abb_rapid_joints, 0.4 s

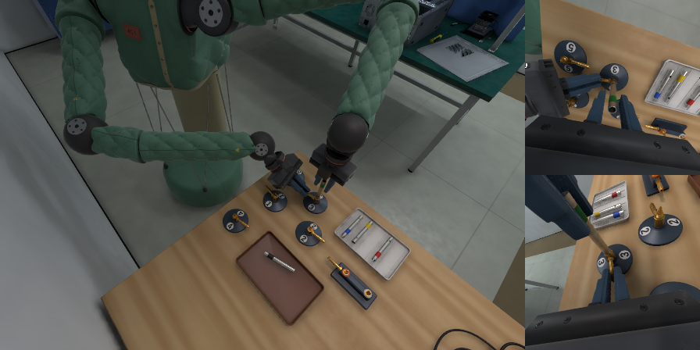R joints 71 -20 -96 83 37 -46 60, 499 638 31, 23 76 -61, 89 -42 -19, 8. L joints 23 109 -39 116 101 -66 161, 517 680 112, 4 -5 -100, 53 84 -2, 25. Torso joints 598. Camera 947 575 735, -56 -10 -82, -20 98 2
T_ROB_R: MoveAbsJ [71.1,-20.4,-95.7,83.1,36.9,-46.0,60.1], vmax, fine, tool0;
T_ROB_R: g_MoveTo 7.8;
T_ROB_L: MoveAbsJ [22.8,108.8,-39.0,115.9,101.5,-66.2,161.4], vmax, fine, tool0;
T_ROB_L: g_MoveTo 25.2;
Set_torso [598.3];

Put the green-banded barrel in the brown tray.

T_ROB_R: MoveAbsJ [71.1,-20.4,-95.7,83.1,36.8,-46.0,60.1], vmax, fine, tool0;
T_ROB_R: g_MoveTo 0.4;
T_ROB_L: MoveAbsJ [30.8,111.5,-50.5,115.2,113.6,-52.7,144.5], vmax, fine, tool0;
